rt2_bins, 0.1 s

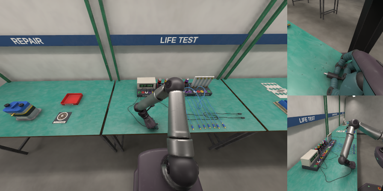R 388 35 -6, 16 -46 -88, -95 -33 0, 1, tips 20 35 105, 21 58 106, 6 44 68, -10 40 61, -21 40 54. Base. Camera 21 152 786, 67 -2 -74, -3 -100 0

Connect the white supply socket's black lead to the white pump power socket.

0 128 128 131 128 128 128 255 128 128 128 128 128 128 128 128 128 128 128 128 128 128 128 128 128 128
